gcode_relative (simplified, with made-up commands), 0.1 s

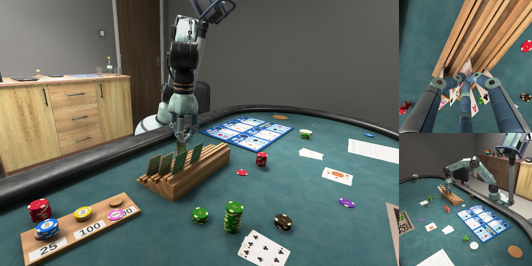R 371 -386 892, 0 1 -100, 100 2 0, 1, tips 0 -8 147, 7 5 147, -7 5 147. Base. Camera 774 -858 1148, -55 76 -35, 80 60 5

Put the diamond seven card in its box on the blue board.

G91 G1 X1.4 Y13.9 Z14.6 A0.1 B0.5 C4.7 S0.0
